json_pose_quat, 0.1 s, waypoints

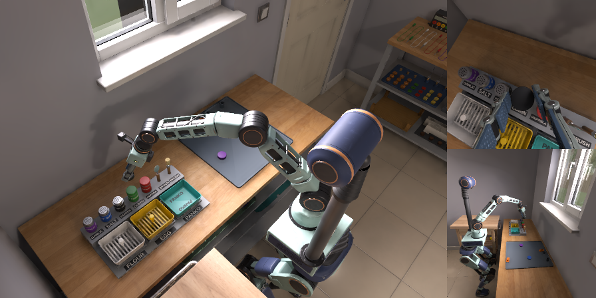R 640 385 217, 35 26 -90, 59 -81 0, 43. Base. Camera -187 792 1364, 42 -50 -76, -74 -67 4
{"arm": {"position": [0.640, 0.385, 0.217], "rotation": [0.070, -0.927, -0.301, -0.212], "gripper": 0.043}, "base": [0.000, 0.000, 0.000]}

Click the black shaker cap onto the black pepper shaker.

{"arm": {"position": [0.635, 0.448, 0.190], "rotation": [0.072, -0.925, -0.304, -0.216], "gripper": 0.034}}
